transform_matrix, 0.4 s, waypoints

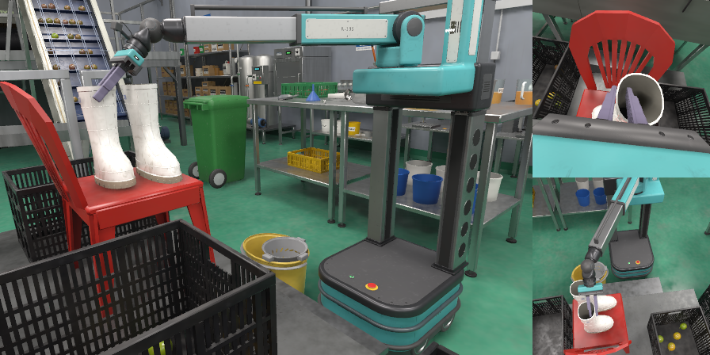R 1008 -386 1052, 71 -1 -70, 0 -100 2, 22. Camera 1313 784 1107, -60 -75 -28, -77 63 -3
matrix: 0.704 0.001 0.711 1.008 0.012 -1.000 -0.011 -0.386 0.711 0.017 -0.703 1.052; gripper: 0.022

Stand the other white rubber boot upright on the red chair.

matrix: 0.705 0.000 0.709 1.007 0.010 -1.000 -0.010 -0.386 0.709 0.014 -0.705 1.052; gripper: 0.060
